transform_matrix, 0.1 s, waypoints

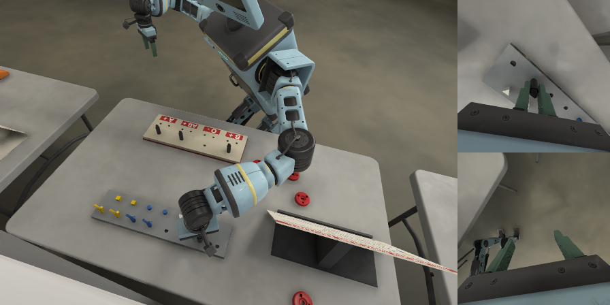R 400 -391 181, 0 0 -100, 16 -99 0, 80. L 557 552 60, 1 1 -100, 97 -25 0, 16. Base. Camera 620 775 788, -33 -52 -79, -88 48 6
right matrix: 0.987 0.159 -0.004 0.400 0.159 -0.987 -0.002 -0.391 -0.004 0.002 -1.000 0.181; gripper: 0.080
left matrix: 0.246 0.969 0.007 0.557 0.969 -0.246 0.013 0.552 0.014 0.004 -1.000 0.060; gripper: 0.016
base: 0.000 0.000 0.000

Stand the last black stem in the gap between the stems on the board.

right matrix: 0.987 0.158 -0.004 0.400 0.158 -0.987 -0.002 -0.391 -0.004 0.002 -1.000 0.182
left matrix: 0.251 0.968 0.007 0.543 0.968 -0.251 0.009 0.526 0.010 0.005 -1.000 0.090; gripper: 0.000
